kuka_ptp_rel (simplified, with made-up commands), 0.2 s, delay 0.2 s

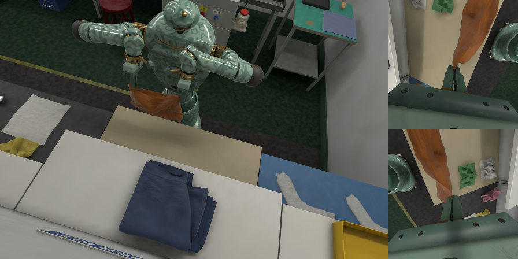R joints 131 33 -81 111 147 -125 33, 447 -116 383, 35 0 -94, 94 0 35, 2. L joints 134 35 -85 111 147 -121 29, 449 124 378, 33 1 -94, -94 0 -33, 4. Torso joints 272. Base. Camera 1011 243 1198, -46 -3 -89, -26 96 10

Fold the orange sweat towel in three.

R: GRIP(0.2)
L: GRIP(0.0)
